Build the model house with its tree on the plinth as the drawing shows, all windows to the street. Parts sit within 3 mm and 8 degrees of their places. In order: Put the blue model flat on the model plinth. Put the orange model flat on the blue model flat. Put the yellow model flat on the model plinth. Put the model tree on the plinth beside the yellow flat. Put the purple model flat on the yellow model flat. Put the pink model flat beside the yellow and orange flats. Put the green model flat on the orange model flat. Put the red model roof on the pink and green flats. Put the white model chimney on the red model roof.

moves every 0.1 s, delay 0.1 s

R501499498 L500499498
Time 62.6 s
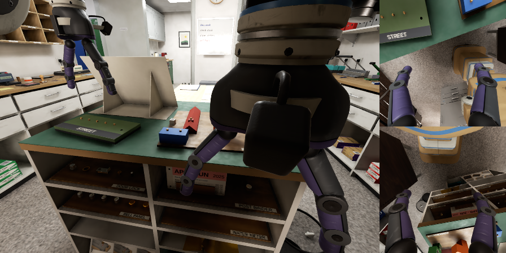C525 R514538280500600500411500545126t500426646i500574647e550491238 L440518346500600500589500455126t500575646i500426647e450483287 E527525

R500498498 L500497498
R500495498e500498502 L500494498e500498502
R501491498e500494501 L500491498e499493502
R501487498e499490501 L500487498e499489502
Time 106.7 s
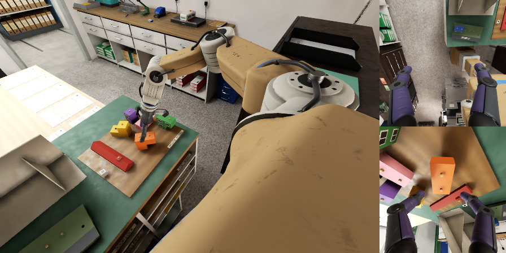C549 R446638363463593492519499402073t500455646i500545647e521547359 L363509195500600500557500583126t500575646i500426647e421478193 E444549

hold
R500507500t500505500i500496500
R500515501501500501500
R500518501t500505500i500496500
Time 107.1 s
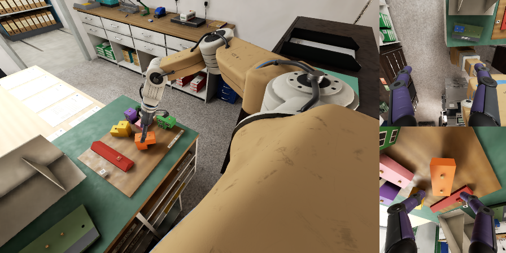C549 R446641364463593493519500402067t500458646i500542647e520549359 L363509195500600500557500583126t500575646i500426647e421478194 E444549

R500518500t500500499i500500499
R500518499t500505499i500493499
R501516498t500502500i500497500
R501510498t500507500i500491499
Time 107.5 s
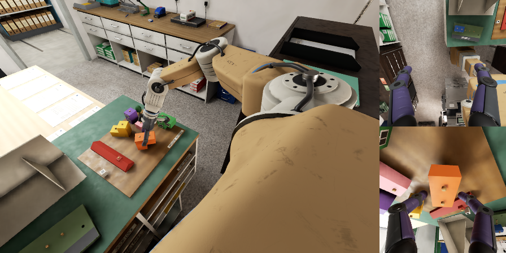C549 R446650364463593493519500402058t500462646i500537646e518554357 L363509195500600500557500583126t500575646i500426647e421478193 E444549

Rt500499500i500501500
Ri500502500
hold
hold
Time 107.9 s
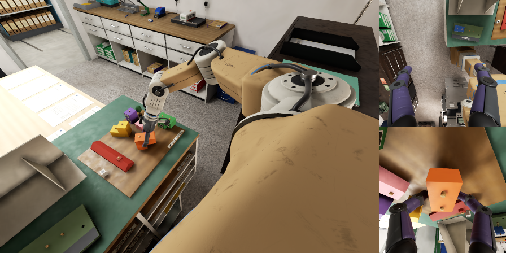C549 R446651364463593493519500402059t500462646i500538646e518555357 L363509195500600500557500583126t500575646i500426647e421478194 E444549

hold
Rt500505500i500495500
hold
Ri500495500
Rt500504500i500495500
Rt500504500i500495500
Rt500504500i500495500
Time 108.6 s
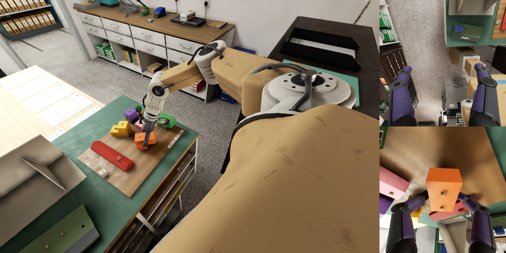C549 R446651364463593493519500402046t500469646i500531647e518555357 L363509195500600500557500583126t500575646i500426647e421478194 E444549

Rt500499500i500499500
Rt500505499i500491498
Rt500512497i500482495
Rt500517495i500476492
R501497499i500477493
R501488499t500517496i500476493
R500476499500501500500
R499465498
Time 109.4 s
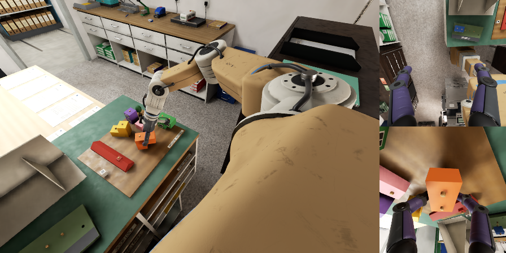C549 R446648364463593493519501402042t500470645i500529646e519552358 L363509194500600500557500583126t500575646i500426647e421478193 E444549

R497459497e501476504
R494456496500501500500
R492458494500502499500
R490464493500503499500
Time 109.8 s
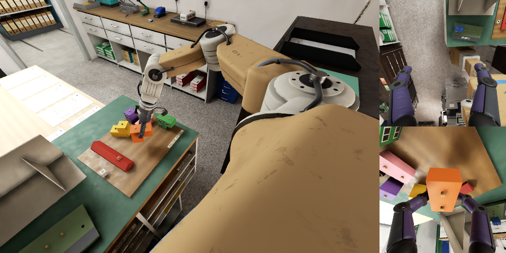C549 R444631363462592494517501401042t500471646i500529646e520542360 L363509195500600500557500582126t500575646i500426647e421478193 E444549

R490475493500503500500
R493486495
hold
hold
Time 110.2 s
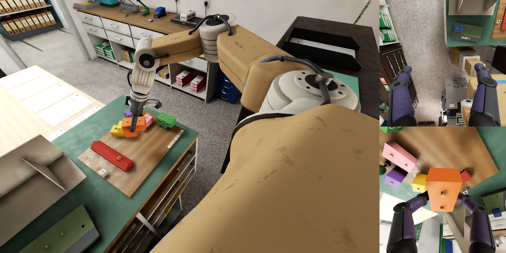C549 R440623361462593496513501401042t500471646i500529646e519539360 L363509195500600500557500583126t500575646i500426647e421478194 E444549

hold
B500502499
B498507499
B495515500
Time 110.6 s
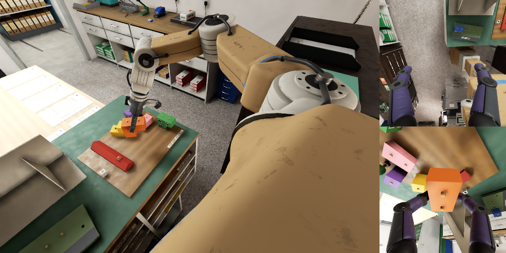C549 R440623361462593495514500401042t500471646i500529646e518539359 L363509194500600500557500583126t500575646i500426647e421478193 E444549

B493523501
B491530501
B489538500
B487545500
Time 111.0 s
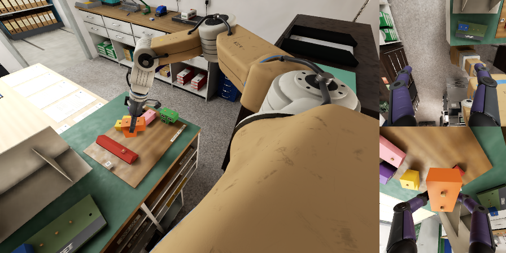C549 R440623361462593495514501401042t500471646i500529646e518539359 L363509194500600500556500583126t500575646i500426647e421478192 E444549

B485550501
B483554501
R501497498 B483556501
B482559501
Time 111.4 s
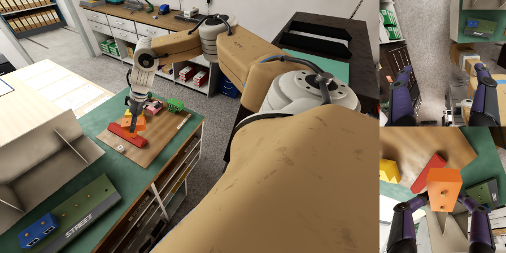C549 R440622361462593495514501401042t500471646i500529646e519539360 L363509194500600500556500583126t500575646i500426647e421478193 E444549

B482561501
B482561500
B482560500
L501500497 B483555501
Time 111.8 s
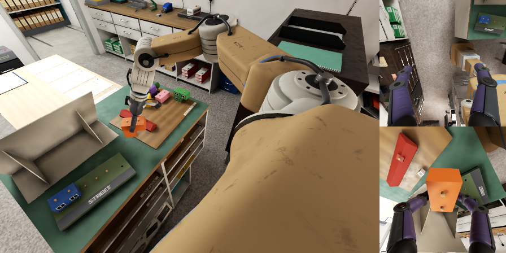C549 R440622361462593496514501401042t500471646i500529646e519539360 L363509194500600500557500582126t500575646i500426647e421478194 E444549

B484551501
B486548501
B488542501
B489536500
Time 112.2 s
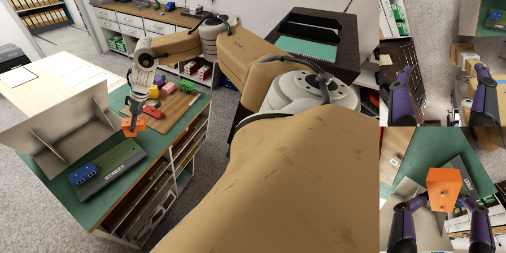C549 R440622362463593496514501401042t500471646i500529646e519539360 L363509195500600500557500582126t500575646i500426647e421479194 E444549

B491529500
B494520500
B496512500
B499505500
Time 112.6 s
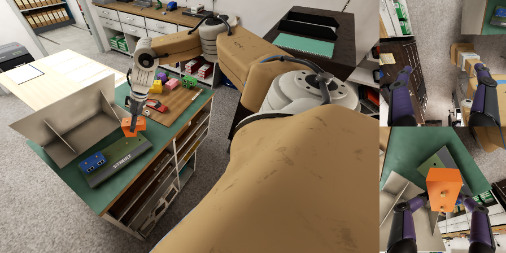C549 R441622362463593496514501401042t500471646i500529646e519540361 L363509195500600500557500583126t500575646i500426647e422479195 E444549

B503506496
B508512490
B513521484
B517528479
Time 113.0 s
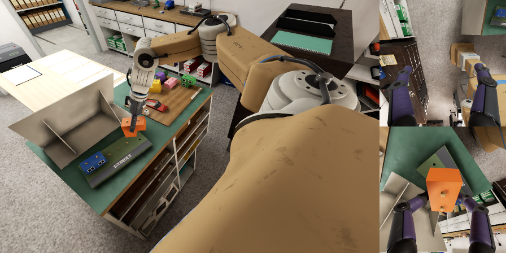C549 R439623361462592495514500401042t500471646i500529646e517539358 L362508194500600500557500582126t500575646i500426647e419479192 E444549

B521535474
B525543468
B528548464
B532553460
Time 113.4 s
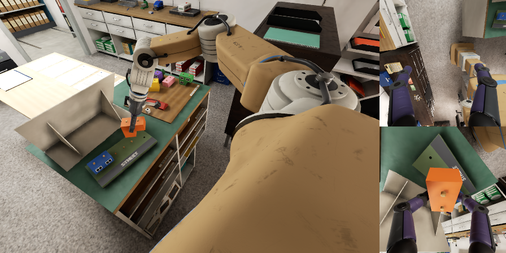C549 R440622361462593495514501401042t500471646i500529646e517539359 L363509194500600500557500582126t500575646i500426647e420479193 E444549

B534555458
B536558456
B536559456
B535559456
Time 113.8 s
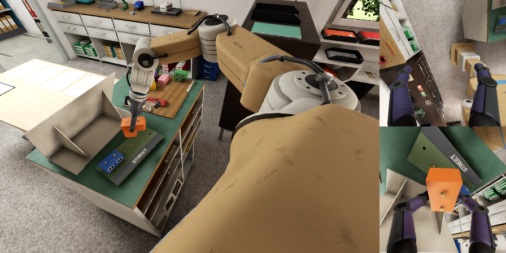C549 R440623361462593495514501401042t500471646i500529646e518539360 L363509195500600500557500583126t500575646i500426647e421479194 E444549

B535558456
B534557457
B532554460
B529548465
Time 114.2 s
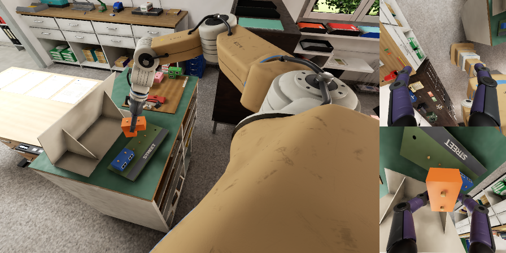C549 R440622362463593496514501401042t500471646i500529646e519539360 L363509195500600500557500583126t500575646i500426647e422479194 E444549

B526544468
B522537472
B518531477
B514523483
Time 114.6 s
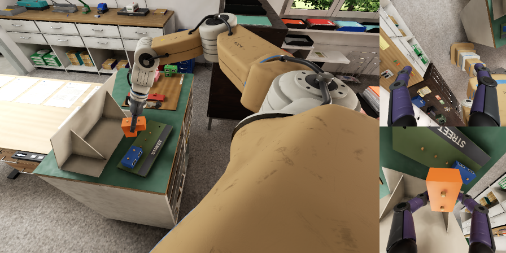C549 R441622361463593496514501401042t500471646i500529646e520539360 L363509194500600500557500582126t500575646i500426647e422478194 E444549

B509515489
hold
hold
hold
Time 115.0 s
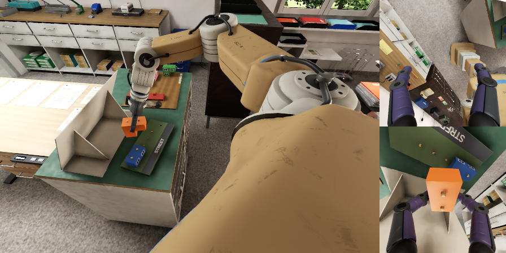C549 R441622361462593496514501401042t500471646i500529646e520539360 L364509194500600500557500583126t500575646i500426647e423478194 E444549

hold
hold
hold
hold
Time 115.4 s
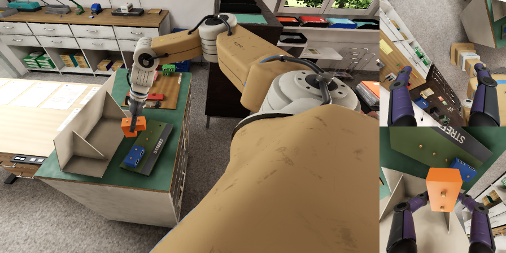C549 R440623361462593495514501401042t500471646i500529646e519539359 L363509194500600500557500583126t500575646i500426647e421479193 E444549

hold
hold
hold
R501496498500507500500
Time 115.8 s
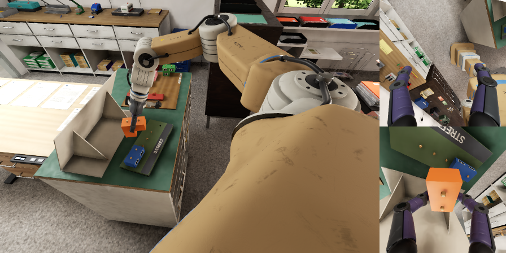C549 R440622361462593495514501401042t500471646i500529646e519539359 L363509194500600500557500583126t500575646i500426647e421478193 E444549

R501493497500515500500
R501492497500518500500
R501492497500518500500
R501492497500518500500
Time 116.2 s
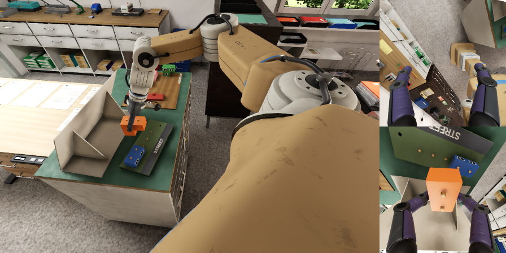C549 R441620361462593504490501401042t500471646i500529646e519539360 L363509194500600500557500583126t500575646i500426647e421478193 E444549

R501491497500519500500
R501491497500519500500
R500491497500518500500
R501491497500518500500
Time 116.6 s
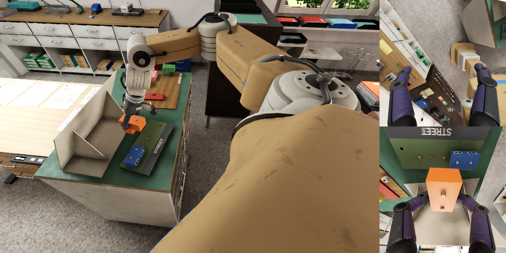C549 R441617361465593515462500407042t500471646i500529646e517538359 L363509194500600500557500583126t500575646i500426647e421478193 E444549

R501491496500518500500
R501492496500518500500
R501493496500518499500e482494493
R501493497500519499500e482491492
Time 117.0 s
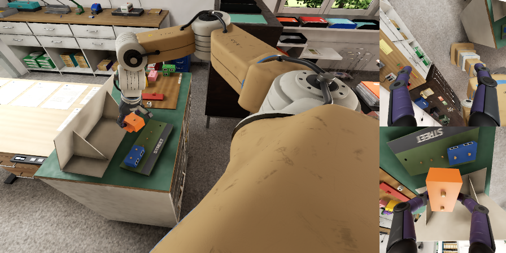C549 R441614360470593523439500421042t500471646i500529646e511537357 L363509194500600500556500583126t500575646i500426647e421478193 E444549

R501494497500519500500e480487491
R501494496500518500500e480486490
R501494496500518500500e481490490
R501496496500519500500e479491488
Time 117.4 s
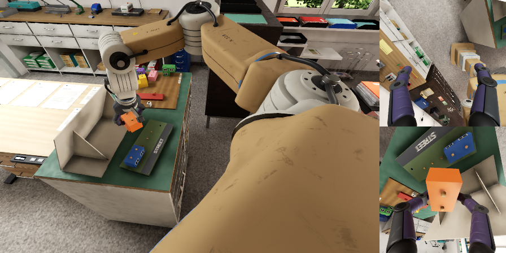C549 R441613359478593530419500441042t500471646i500529646e504531354 L363509194500600500556500583126t500575646i500426647e421478194 E444549

R502498496500519500500e480489487
R501498496500518500500e480489486
R501498496500518500500e481491486
R502500496500518500500e481495486
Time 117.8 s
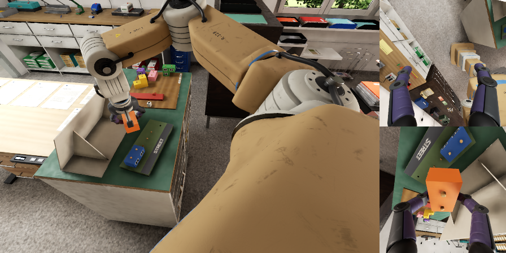C549 R441612358487593535406500465042t500471646i500529646e497527349 L363509194500600500556500583126t500575646i500426647e421478194 E444549

R502502497500519500500e481496485
R502505496500519500500e480500484
R501508496500518500500e481502484
R502512496500518500500e480505483
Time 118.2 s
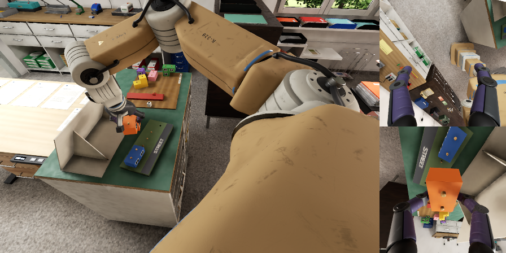C549 R442615357497593537400500493042t500471646i500529646e489526343 L363509194500600500557500583126t500575646i500426647e422478194 E444549

R502515496500518500500e481508483
R502522496500518500500e482517484
R502528497500517500500
R502530497500514500500
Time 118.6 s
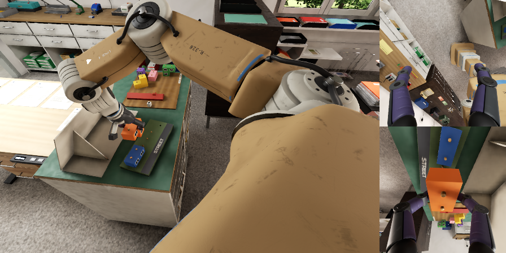C549 R442625356508593536402501520042t500471646i500529646e482532336 L363509194500600500557500583126t500575646i500426647e422478194 E444549

R502526498500510501500
R502516499501505501500
R502505499501502500500
R501499499
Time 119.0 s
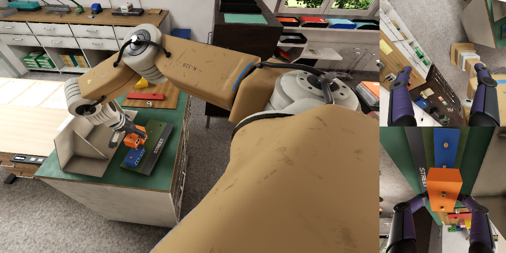C549 R443633355511593536404500529042t500471646i500529646e479539333 L363509194500600500557500583126t500575646i500426647e422478194 E444549

hold
hold
hold
R502505502499500501500
R502511505
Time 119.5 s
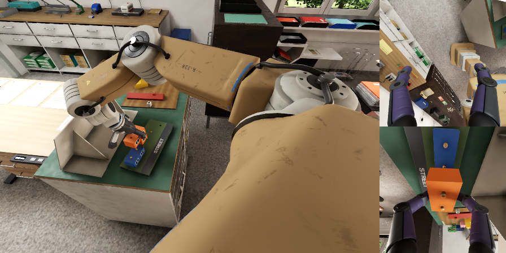C549 R442634356511593536404500529042t500471646i500529646e479540333 L363509194500600500557500582126t500575646i500426647e422478194 E444549

R503514504
R502514500500500500500
R501517497
R500518496
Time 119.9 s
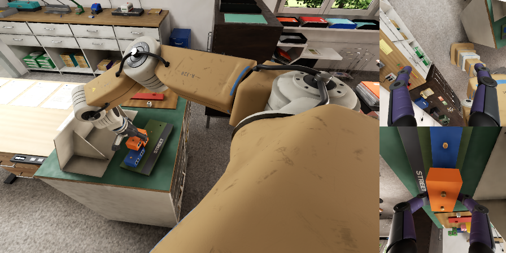C549 R442642356511593535405500530042t500471646i500529646e479546332 L363509194500600500557500583126t500575646i500426647e422478194 E444549

R501515497
R502510498
R502505499
hold
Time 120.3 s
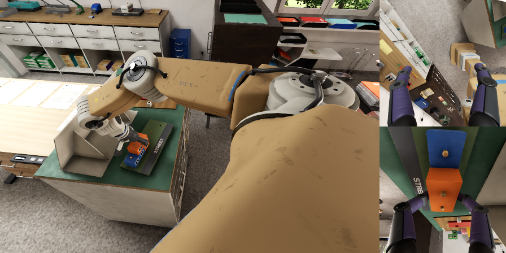C549 R442647356511593535405500530042t500471646i500529646e478550330 L363509194500600500557500583126t500575646i500426647e422478194 E444549

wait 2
Rt500508498i500487497
Rt500501500i500500501
R502498500t500498500i500502500
R502495500t500496500i500504500
R502485500t500490500i500510500
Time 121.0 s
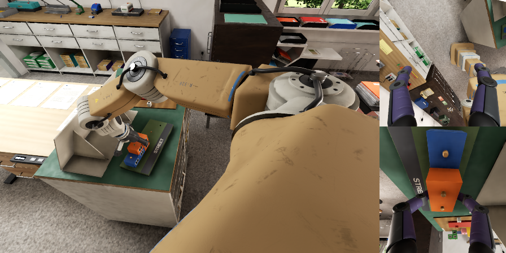C549 R442646356511593535404500530047t500468646i500532647e478550330 L363509194500600500557500583126t500575646i500426647e421479194 E444549

R502474502t500485500i500514500
R504467514501495500500t500489500i500511500e504475512
R505466527501490499500t500495500
R505470532501486499500
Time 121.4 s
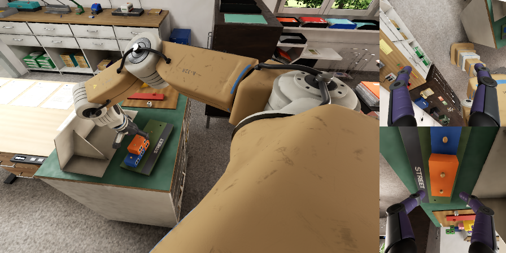C549 R443634362508592537403500522073t500454646i500544647e481539336 L363509194500600500557500583126t500575646i500426647e422478194 E444549

R505476531502483499500
R505480526503482500500e519489519
R504483520503482500500e521494519
R503486515502482500500e520497517
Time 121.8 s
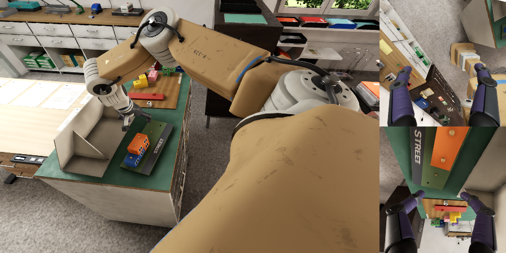C549 R444626373499591541400500496074t500454646i500545647e490533344 L363509194500600500557500583126t500575646i500426647e421478194 E444549

R502489512502482501500e518498515
R502490509503482501500e520498514
R502491505503482501500
R501493502503482501500
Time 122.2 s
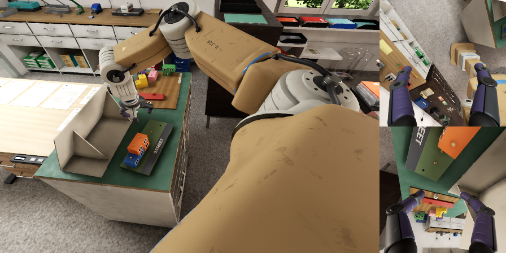C549 R443621377487590542405500470074t500454646i500545647e499531351 L363509194500600500557500583126t500575646i500426647e421478193 E444549

R501494500502481501500
R501495497502481502500
R501496494502482502500
R500497490502482502500
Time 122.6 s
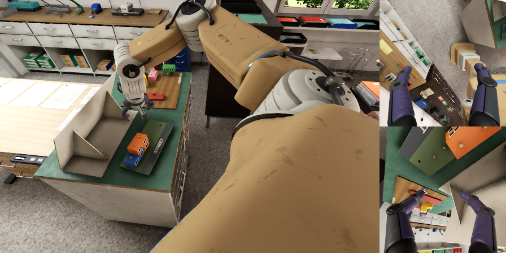C549 R443620376473588540417500444074t500454646i500545647e508529355 L363509194500600500556500583126t500575646i500426647e421478193 E444549

R499498486502482502500
R499500480502482502500e514508507
R498502475501482502500e512510506
R498503473501485502500e505507503
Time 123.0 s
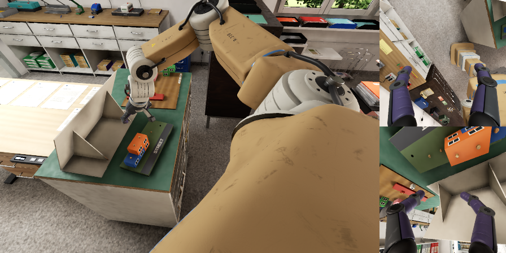C549 R441621368461586533435500424074t500454646i500545647e514532358 L363509194500600500557500582126t500575646i500426647e421478194 E444549

R498504473501489501500e499502499
R499502481500494501500e497501499
Re499502500
hold
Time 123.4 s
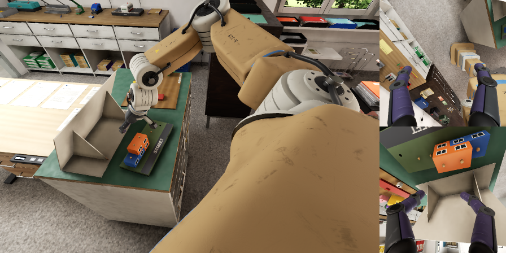C549 R441622361456585530443500418074t500454646i500545647e514532358 L363509194500600500556500583126t500575646i500426647e421479194 E444549

hold
hold
B498497502
B495491506
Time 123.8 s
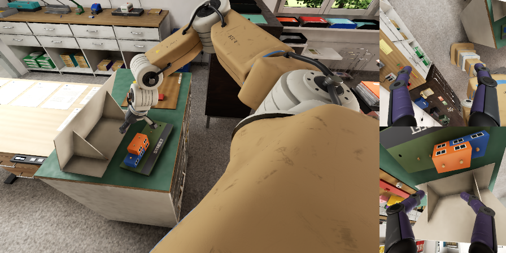C549 R441622361457585530443500418074t500454646i500545647e515532358 L363509194500600500557500582126t500575646i500426647e422478194 E444549

B492485511
B489479516
B486473520
B483468524
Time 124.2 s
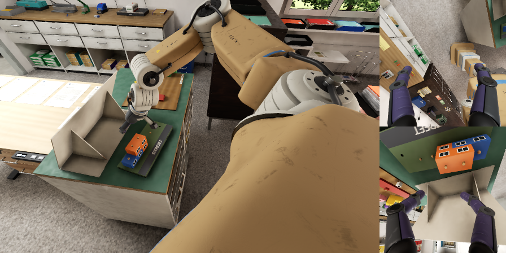C549 R441622361457585530443500418074t500454646i500545647e515532359 L363509194500600500557500582126t500575646i500426647e422478194 E444549

B481462528
B479458531
B477455533
B474450536
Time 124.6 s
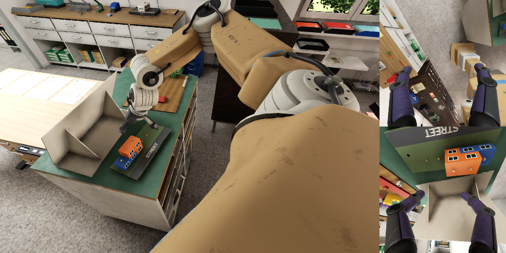C549 R441622361457585530443500418074t500454646i500545647e515532358 L363509194500600500557500583126t500575646i500426647e422478194 E444549

B474448537
B473446539
B473446539
B473445539
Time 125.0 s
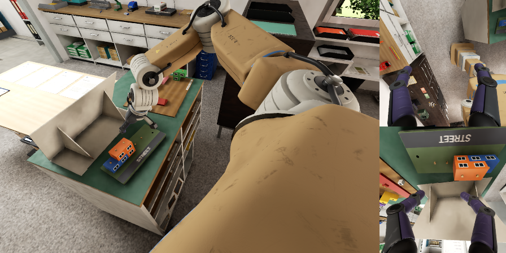C549 R441622361457585530443500418074t500454646i500545647e514532358 L363509194500600500557500583126t500575646i500426647e421479194 E444549

B473446539
B474449538
B475451536
B477454533
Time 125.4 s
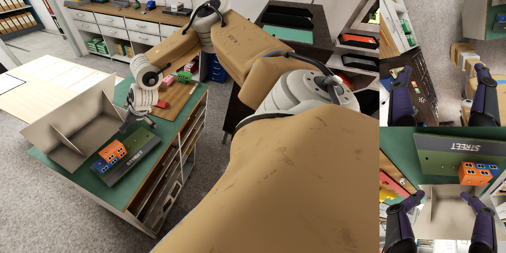C549 R440622361457585530443500418074t500454646i500545647e514532358 L363509195500600500557500583126t500575646i500426647e421479194 E444549

B478457531
B481463527
B483467524
B486473520
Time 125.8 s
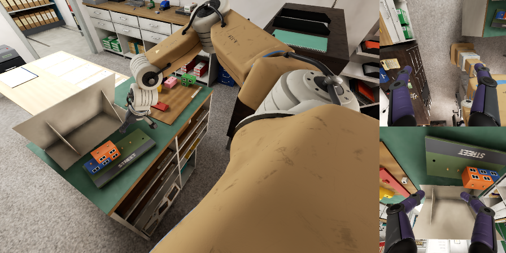C549 R440622361457585529443499418074t500454646i500545647e514532358 L363509195500600500557500583126t500575646i500426647e420479193 E444549

B489479516
B492485511
B495491506
B498495503
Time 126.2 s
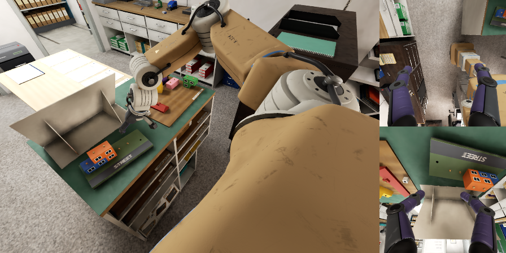C549 R440622361457585529443500418074t500454646i500545647e514532358 L363509194500600500557500583126t500575646i500426647e420479193 E444549

B501491506
B503481512
B505470519
B507460525
